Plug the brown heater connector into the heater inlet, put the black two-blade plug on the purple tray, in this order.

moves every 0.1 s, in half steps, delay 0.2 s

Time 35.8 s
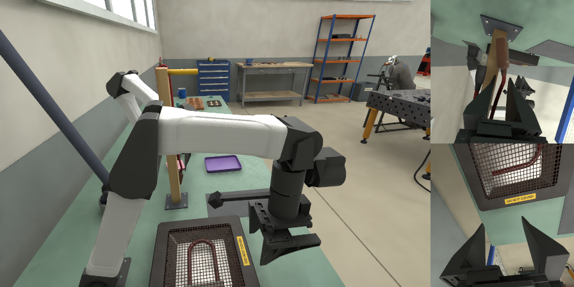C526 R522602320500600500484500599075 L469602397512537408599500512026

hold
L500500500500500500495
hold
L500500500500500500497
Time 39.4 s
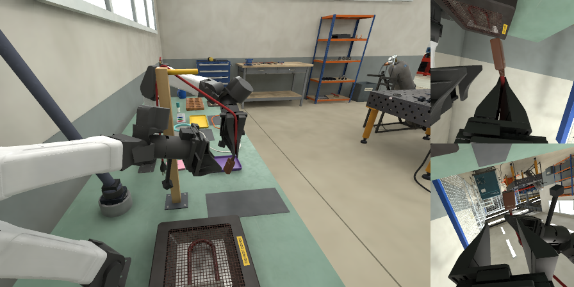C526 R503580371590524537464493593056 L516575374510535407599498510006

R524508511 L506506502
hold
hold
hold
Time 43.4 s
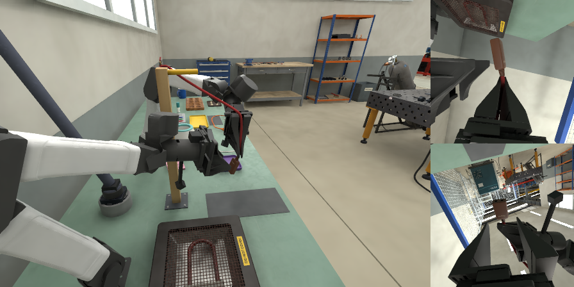C526 R509582375591518537463493593056 L518574373510536407599499511006

R501500502499498502489
R513502506498492514500
R524502509496488526488
R532506512497490524500
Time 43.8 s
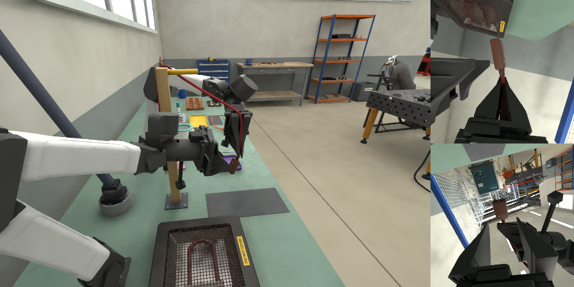C526 R509582375591519538463493593054 L518574373510536407599499511006

R534510512498494514500
R533512514
R529512515
R520508510499500502500
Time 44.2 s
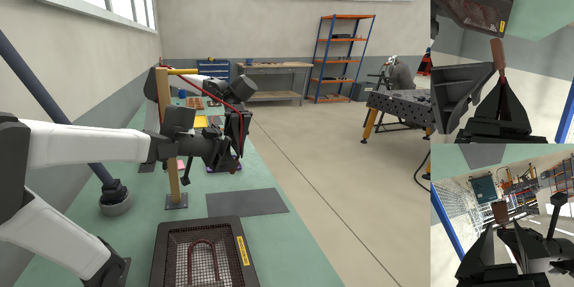C526 R515583377585530543459489590042 L518574373510536407599499511006

R508502507499500502497
R503498503
hold
hold
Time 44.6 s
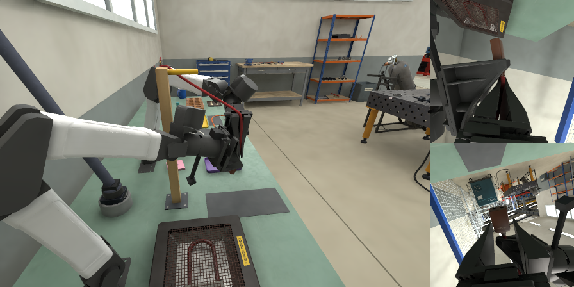C526 R519584379585532543459489590039 L518574373510536407599499511006

R500502500500500500461
hold
hold
hold
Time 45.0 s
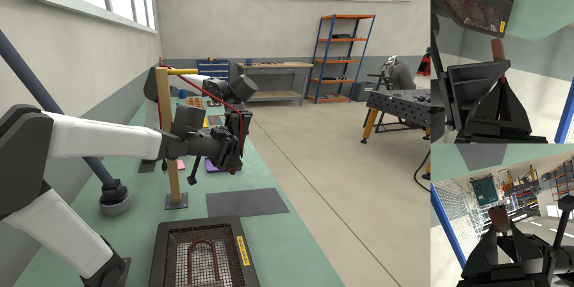C526 R519584379585532541460490591028 L518574373510536407599499511006

hold
hold
hold
hold
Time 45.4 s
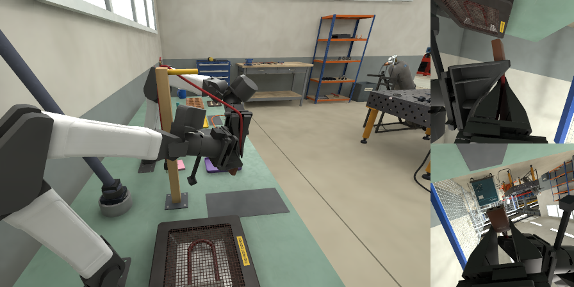C526 R519584379585532542460490591027 L518574373510536407599499511006

hold
hold
hold
hold
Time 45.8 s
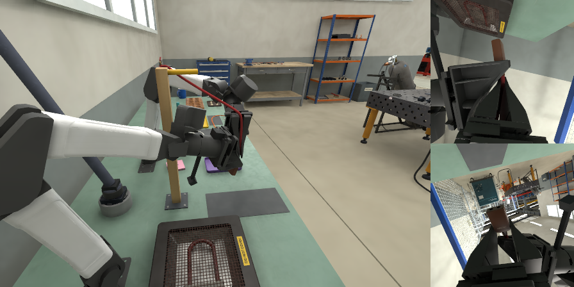C526 R519584379585532542460490591027 L518574373510536407599499511006

hold
hold
hold
hold
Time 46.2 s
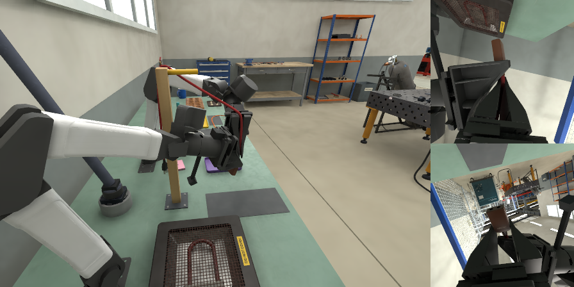C526 R519584379585532542460490591027 L518574373510536407599499511006

hold
hold
hold
L504504501501496502516
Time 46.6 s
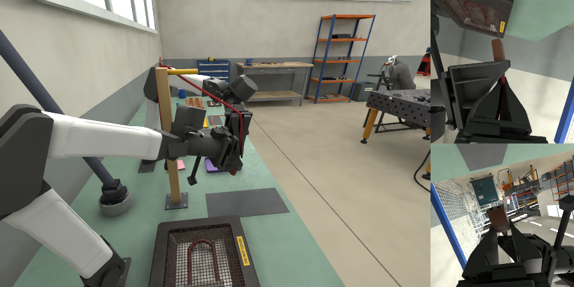C526 R519584379585532542460490591027 L518574373510536407599499511006

hold
hold
R499498504
L496504501501500504504
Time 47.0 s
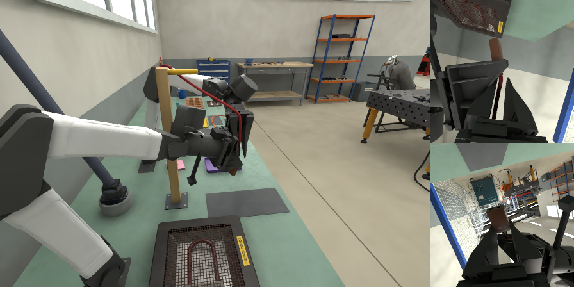C526 R519585379585532542459490591027 L519574373512537408599499512022

L492498520
L484488547
L468488565499502504500
L456494570497502503510
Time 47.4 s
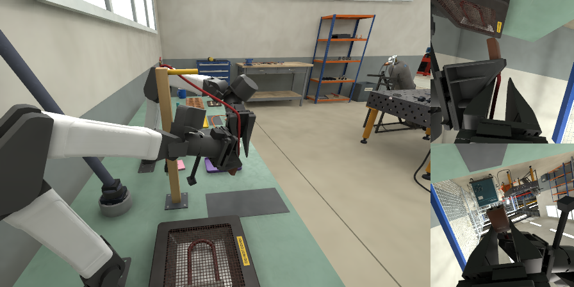C526 R519585379585532542459490591027 L519574374513537408599498513026

L435510568495504503500
L409532564495504511500
L405544565494502506500
L407544564493500502500
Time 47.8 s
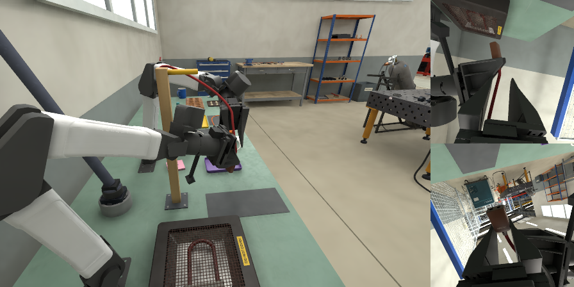C526 R518584381583532545456488589027 L514573387513536408599497513036

L409542560494500500500
L410544554494500500500
L413546547494502498500
L416544537494502498500
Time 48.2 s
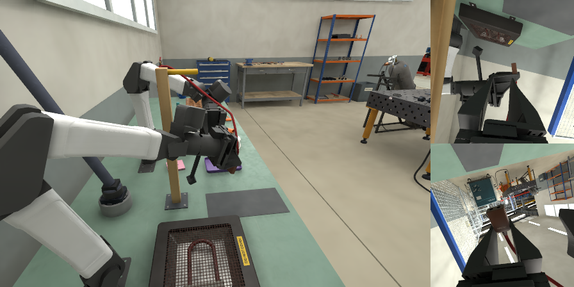C526 R519584380584532544458489590027 L497581399512533406599500513036

L417544525
L419544513
L423544506
L424544502
